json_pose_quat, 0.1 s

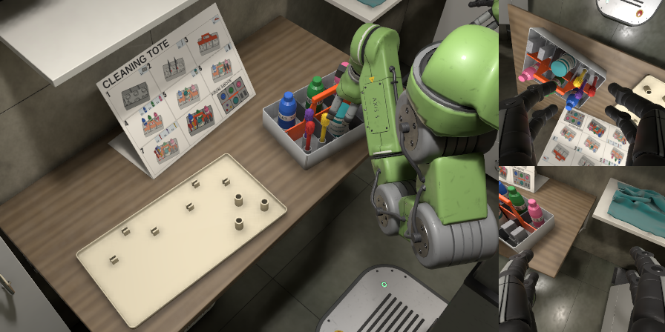R 326 -489 260, 73 15 -67, 36 -92 18, 126, tips 18 -74 147, 18 74 147, -18 74 147, -18 -74 147. L 367 -16 270, 26 -19 -95, -28 92 -26, 69, tips 18 43 147, 18 -42 147, -18 -43 146, -18 43 146. Base. Camera -79 778 1204, 41 -43 -80, -73 -68 -1
{"right": {"position": [0.326, -0.489, 0.260], "rotation": [0.007, 0.890, 0.206, 0.407], "gripper": 0.126, "thumb": [0.018, -0.074, 0.147], "index": [0.018, 0.074, 0.147], "middle": [-0.018, 0.074, 0.147], "ring": [-0.018, -0.074, 0.147]}, "left": {"position": [0.367, -0.016, 0.270], "rotation": [0.116, -0.155, 0.974, -0.117], "gripper": 0.069, "thumb": [0.018, 0.043, 0.147], "index": [0.018, -0.042, 0.147], "middle": [-0.018, -0.043, 0.146], "ring": [-0.018, 0.043, 0.146]}, "base": [0.000, 0.000, 0.000]}

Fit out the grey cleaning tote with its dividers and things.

{"done": true}
